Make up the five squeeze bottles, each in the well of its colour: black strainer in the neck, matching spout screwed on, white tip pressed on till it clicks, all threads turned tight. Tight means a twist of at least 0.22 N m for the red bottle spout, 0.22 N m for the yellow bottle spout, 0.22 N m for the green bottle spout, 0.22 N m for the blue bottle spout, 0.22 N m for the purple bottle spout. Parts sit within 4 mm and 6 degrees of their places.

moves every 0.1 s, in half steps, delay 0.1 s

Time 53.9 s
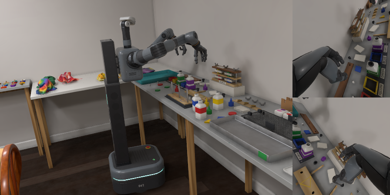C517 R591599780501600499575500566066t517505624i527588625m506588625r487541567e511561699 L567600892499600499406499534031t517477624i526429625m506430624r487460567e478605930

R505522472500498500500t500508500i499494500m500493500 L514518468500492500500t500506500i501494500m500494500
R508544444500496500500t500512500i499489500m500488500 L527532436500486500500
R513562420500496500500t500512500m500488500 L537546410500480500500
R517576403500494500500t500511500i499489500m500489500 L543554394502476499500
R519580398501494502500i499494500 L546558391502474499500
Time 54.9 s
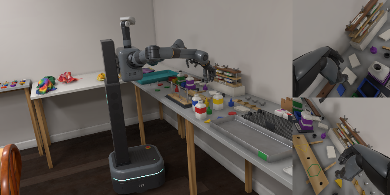C517 R599633737500600500568500573031t517522624i526570625m506570625r487541567e502565693 L587626844499600499400499496043t517483624i526423625m506424624r487460567e506612905

R515574404497494499500m500501500 L547560388502474499500
R513564420497494499500 L546562391501474497500
R512552436e522518506 L542564397499474498500
R508534457500498500500 L537558414499478498500
R504518474500498500500 L530548433499484498500
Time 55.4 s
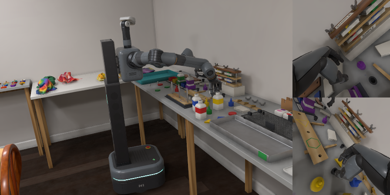C517 R603648718500600500565500576031t517523624i526571625m506570625r487541567e506570694 L598640818499600500403499475043t517483624i526423625m506424624r487460567e516613883

R500508489 L519534454499488498500
L512522473
L506510489
L502504499498498501500
hold
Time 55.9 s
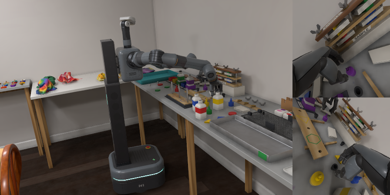C517 R603650716500600500565500576031t517523624i526571625m506570625r487541567e507571694 L602647809500600500405500468043t517483624i526423625m506424624r487460567e519612869

L498500501500500500500
R500502500 L500502500
R499510503 L504518498
R499520507 L507536495
R500530509 L506556493
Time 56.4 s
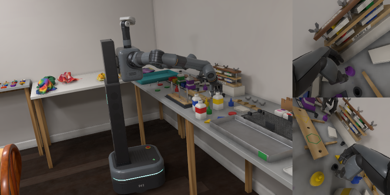C517 R603651716500600500565500576031t517523624i526571625m506570625r487541567e507571694 L603649809500600500405500468043t517483624i526423625m506424624r487460567e518613869

R499536507t500503500i500496500m500497500 L504564494t500495500i500503500m500502500e494514492
R499530503t500505500i499494500m500495500 L501552497t500493500i499506500m500504500
R500520500t500505500i499493500m500495500 L502538506m500504501
Rt500505500i499493500m500495500 L503518501t500495500i499506500m500504501
Rt500504500i499493500m500495500 Lt500496500i499506500m500505500
